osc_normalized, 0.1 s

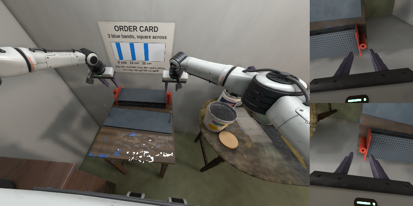R 695 -49 153, 42 1 -91, -2 100 0, 58. L 686 348 158, 42 1 -91, -2 100 0, 58. Base. Head 6 47. Camera 150 8 590, 68 7 -73, 10 -100 0

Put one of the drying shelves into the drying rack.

[0.015, 0.013, -0.010, 0.002, -0.008, -0.002, 0.10, 0.018, 0.013, -0.019, -0.002, -0.005, 0.001, 0.10, 0.000, 0.000, 0.000, 0.000, 0.000]
